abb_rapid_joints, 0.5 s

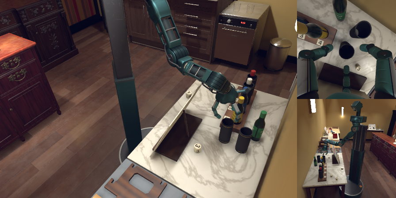R joints 70 32 66 45 -100 70, 338 -438 177, 20 -16 -97, -74 -67 -5, 79, tips 0 -48 152, 42 24 152, -41 24 153. Torso joints 830. Base. Camera -140 -1142 946, 10 76 -64, 98 -19 -7
MoveAbsJ [70.5,32.2,65.9,45.2,-100.4,69.9], vmax, fine, tool0;
g_MoveTo 79.4;
Set_thumb [0.0,-48.4,152.3];
Set_index [41.6,24.0,152.4];
Set_middle [-41.2,23.8,152.7];
Set_torso [830.1];
Set_base [0.0,0.0,0.0];

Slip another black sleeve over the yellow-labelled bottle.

MoveAbsJ [71.0,32.9,60.2,44.3,-97.3,65.4], vmax, fine, tool0;
g_MoveTo 79.9;
Set_thumb [0.0,-48.6,152.3];
Set_index [42.2,23.6,152.4];
Set_middle [-41.1,23.6,152.7];
Set_base [-0.1,0.0,0.0];
